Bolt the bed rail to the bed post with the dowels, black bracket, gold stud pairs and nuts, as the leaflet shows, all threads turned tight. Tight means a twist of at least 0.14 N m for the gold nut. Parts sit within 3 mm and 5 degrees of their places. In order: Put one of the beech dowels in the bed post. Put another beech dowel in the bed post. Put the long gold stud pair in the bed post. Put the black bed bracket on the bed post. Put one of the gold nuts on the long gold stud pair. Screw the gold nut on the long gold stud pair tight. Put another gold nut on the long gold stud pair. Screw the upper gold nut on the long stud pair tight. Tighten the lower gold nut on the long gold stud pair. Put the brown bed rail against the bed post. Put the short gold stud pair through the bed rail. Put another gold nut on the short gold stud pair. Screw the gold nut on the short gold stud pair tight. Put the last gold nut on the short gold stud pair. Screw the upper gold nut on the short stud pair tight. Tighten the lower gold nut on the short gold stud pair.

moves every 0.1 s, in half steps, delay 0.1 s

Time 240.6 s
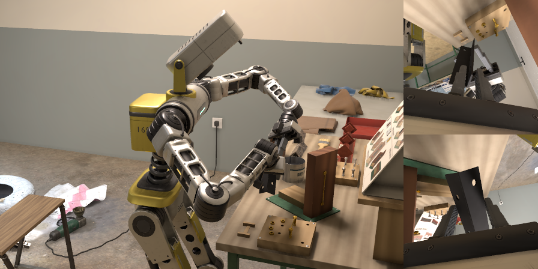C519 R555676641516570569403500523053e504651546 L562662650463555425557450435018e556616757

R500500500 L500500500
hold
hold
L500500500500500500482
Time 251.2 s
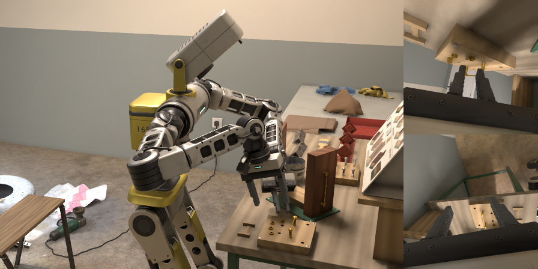C519 R545656553529595494411530534072e464622532 L564695613506561421600500508021e565645727

L499524486500502500500e503498480
L499528484e503500476
L501522486e501504484
L498514494
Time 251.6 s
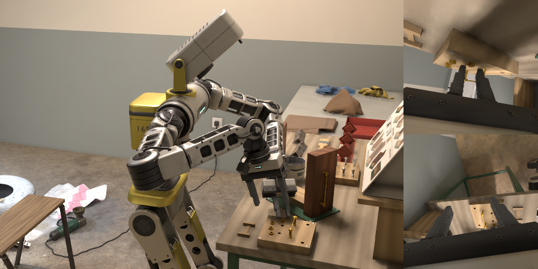C519 R545656553529595494411530534072e464622532 L564700611506561421600500507021e566645724

hold
L500500500498500500488
hold
hold
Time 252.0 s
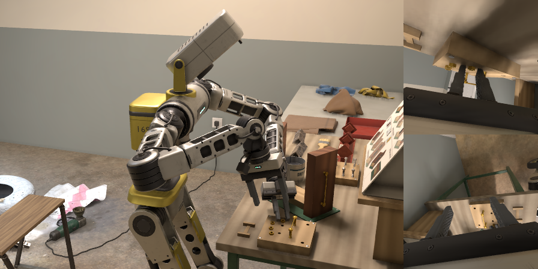C519 R545656553529595494411530534072e464622532 L564701610506560420600500507012e566646723

hold
hold
L500500500502500500496
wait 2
L498488502500496504500
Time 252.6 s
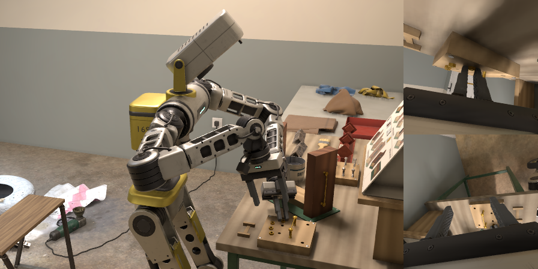C519 R545656553529595494411530534072e464622532 L564701610506561421600500507012e566646722

L494476504500490510500
L489464512501472526500
L481462521502454542500
L481464525500442552500
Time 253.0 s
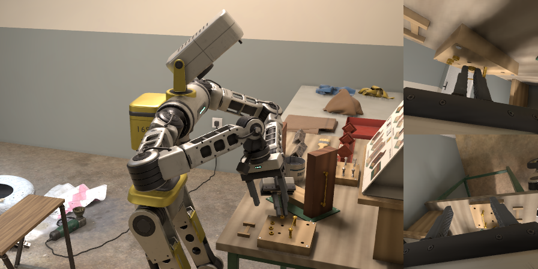C519 R545656553529595494411530534072e464622532 L562696611508561421598509517012e565647725

L483470527500438556500
L487478529498434556500
L489482528496432554500
L491486528494432552500
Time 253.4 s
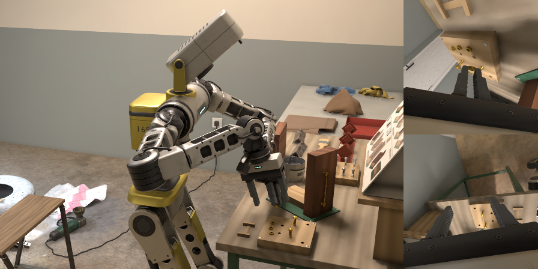C519 R545656553529595494411530534072e464622532 L559690617517566427570544556012e560656729

L495488528492432550500
L497492530490430550500
L497494530488430549500e464548496
L499496530486428547500e462548494
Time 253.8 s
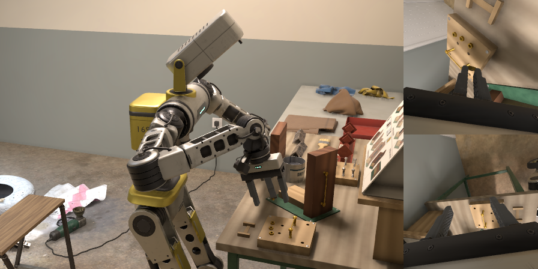C519 R545656553529595494411530534072e464622532 L558687624526570434513565574012e554665730

L503496532486428547500e462544492
L505498532484428545500e460540492
L507500534482426541500
L509502536480426539500
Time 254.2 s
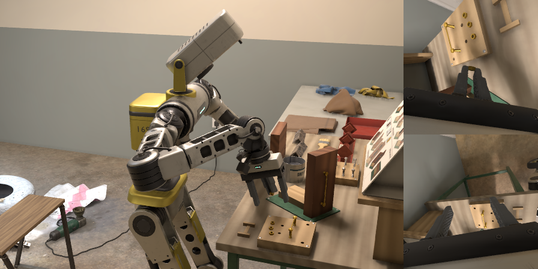C519 R545656553529595494411530534072e464622532 L558686631535574442453567557012e546675728

L514504537478426537500
L518508541475424535500
L524512545475424535500
L538520550473426533500
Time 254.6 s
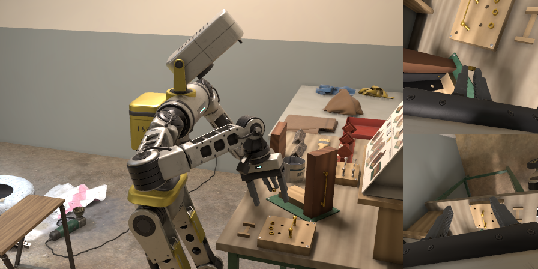C519 R545656553529595494411530534072e464622532 L561687639544576451416554509012e535683728

L552526556473430527500
L574536551479442521500
L594542536485458515500
L596540510490474508500
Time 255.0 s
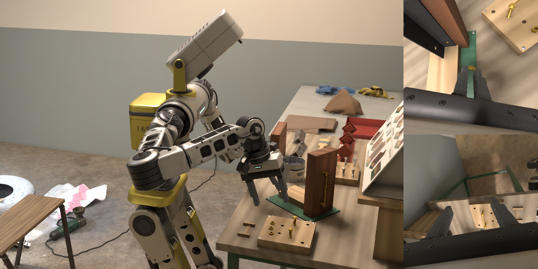C519 R545656554529595494411530534072e464622532 L572692650550577460416532457012e526687731

L588530486494488502500
L559516474498496500500
L533504475
L513498483
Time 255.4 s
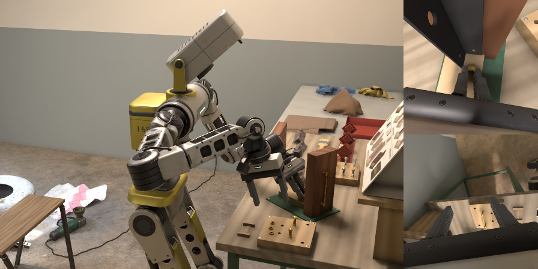C519 R545656553529595494411530534072e464622532 L590699650551577463421526444012e529686727

hold
hold
hold
L502500496498500500500
L504498492
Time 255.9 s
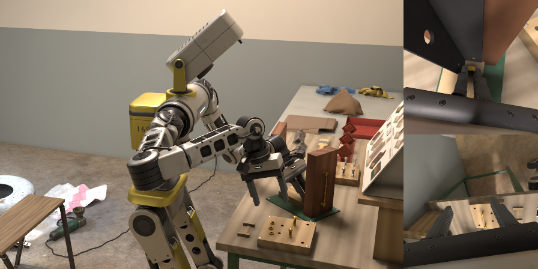C519 R545656553529595494411530534072e464622532 L591699648552577463421526445012e530686725

L505498488
L507498488502500498500
L508498490509500486500
L506500496521500471500
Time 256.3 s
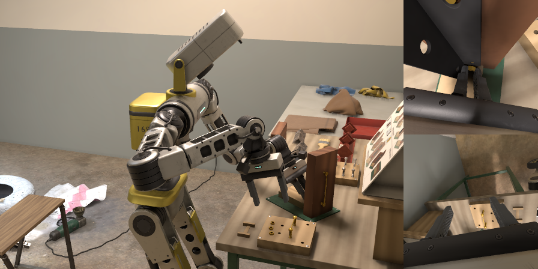C519 R545656553529595494411530534072e464622532 L593699645552577463421526444012e531686723

L504502498534500453500
L504500500543500436500
L502498500547500430500
L502496500547500430500
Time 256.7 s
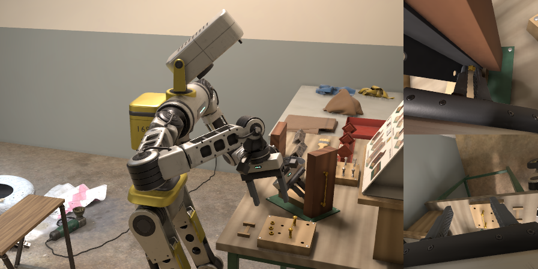C519 R545656553529595494411530534072e464622532 L594699645575563479436562455012e531686722

L500496502543500436500
L500496502536500446500
L498496504523500467500
L496498508509500486500
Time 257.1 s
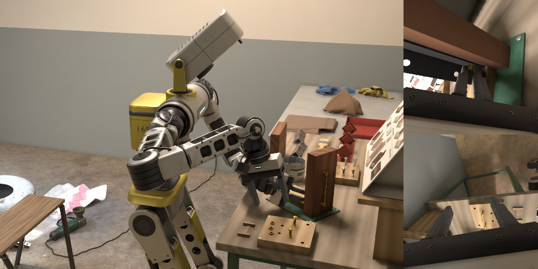C519 R545656553529595494411530534072e464622532 L594698645596526494473594481012e530687720

L494500510
hold
L498500502
hold
